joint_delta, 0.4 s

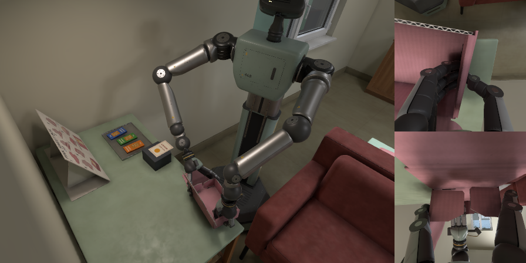R joints 66 40 -119 91 7 3 -27, 540 -32 822, 34 75 -57, -92 40 -1, 126, tips 0 -70 147, 23 88 140, 0 86 141, -23 88 140. L joints 81 8 -123 50 -58 14 24, 632 139 808, -2 0 -100, 41 91 0, 3, tips 0 12 143, 23 -8 146, 0 -9 145, -23 -11 145. Torso joints 813. Base. Camera 1218 288 1824, -66 -37 -65, -53 84 7

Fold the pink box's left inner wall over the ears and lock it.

R500498500498499502500500t500483491i500505497m500493504r500490505 L500499500499499501501497t500484493i500507497m500509496r500510496 B500500500
